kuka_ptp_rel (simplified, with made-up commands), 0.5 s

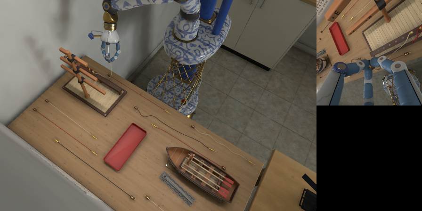R joints -17 39 -69 107 75 69 71, 537 -187 249, 48 21 -85, -75 -40 -52, 6, tips 0 -8 144, 12 4 144, -11 4 144. Torso joints 589. Base. Camera 1043 387 1152, -42 -22 -88, -55 83 6

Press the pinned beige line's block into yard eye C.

PTP_REL {A1 13.60, A2 9.67, A3 6.04, A4 -6.11, A5 15.26, A6 -3.66, A7 5.06}
GRIP(0.0)
SET_thumb({thumb_x 0.0, thumb_y -1.0, thumb_z 0.9})
SET_index({index_x -1.0, index_y 0.1, index_z 0.0})
SET_middle({middle_x 0.1, middle_y 0.0, middle_z 0.9})
